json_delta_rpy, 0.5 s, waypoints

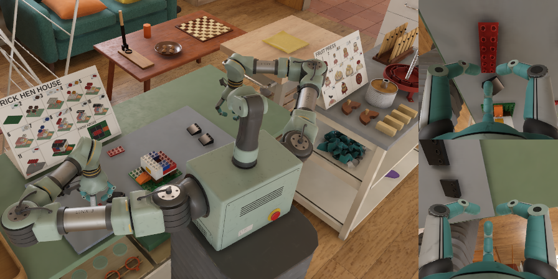R 467 -315 956, -1 1 -100, -55 -84 0, 32, tips 0 -24 132, 21 12 133, -21 12 132. L 368 316 896, 0 0 -100, 84 55 0, 32, tips 0 24 132, 21 -12 132, -20 -12 132. Base. Camera -549 553 1965, 61 -46 -65, -56 -83 6

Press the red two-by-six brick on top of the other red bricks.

{"right": {"position": {"x": 0.8, "y": -3.7, "z": -6.8}, "rotation": {"roll": -0.2, "pitch": -0.1, "yaw": 0.0}, "thumb": {"thumb_x": 0.0, "thumb_y": -0.3, "thumb_z": 0.0}, "index": {"index_x": 0.4, "index_y": 0.3, "index_z": 0.1}, "middle": {"middle_x": 0.1, "middle_y": -0.1, "middle_z": 0.1}}, "left": {"position": {"x": 0.3, "y": 0.0, "z": 0.2}, "thumb": {"thumb_x": 0.0, "thumb_y": -0.1, "thumb_z": 0.0}, "index": {"index_x": -0.6, "index_y": -0.2, "index_z": 0.1}, "middle": {"middle_x": -0.1, "middle_y": 0.0, "middle_z": -0.1}}}
